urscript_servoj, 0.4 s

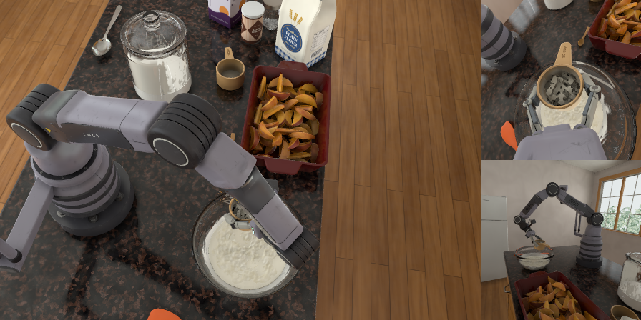R joints 17 59 84 23 83 20, 395 -43 169, -50 56 -66, 76 65 -3, 67. Camera 425 -421 973, -6 53 -85, 99 16 3
servoj([0.3026, 1.0227, 1.4575, 0.3993, 1.4515, 0.3554])
rq_move(69)

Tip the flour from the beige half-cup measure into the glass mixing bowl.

servoj([0.3067, 1.0303, 1.3051, 0.2343, 1.3318, 0.4823])
rq_move(96)
